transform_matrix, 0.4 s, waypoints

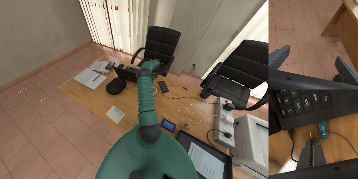R 259 -732 21, 0 0 -100, 13 -99 0, 6. L 332 499 193, 63 -42 -66, -42 -89 17, 110. Base. Head -58 53. Camera 71 -64 772, 32 -51 -80, -85 -53 0
right matrix: 0.991 0.132 -0.003 0.259 0.132 -0.991 -0.003 -0.732 -0.004 0.003 -1.000 0.021; gripper: 0.006
left matrix: 0.658 -0.418 0.626 0.332 -0.172 -0.893 -0.416 0.499 0.733 0.166 -0.659 0.193; gripper: 0.110
base: 0.000 0.000 0.000
head: -1.013 0.919

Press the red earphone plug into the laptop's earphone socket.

right matrix: 0.994 0.113 -0.011 0.268 0.113 -0.994 0.002 -0.732 -0.010 -0.003 -1.000 0.019; gripper: 0.000
left matrix: 0.658 -0.418 0.626 0.332 -0.171 -0.893 -0.417 0.499 0.733 0.167 -0.659 0.193
base: 0.000 0.000 0.001
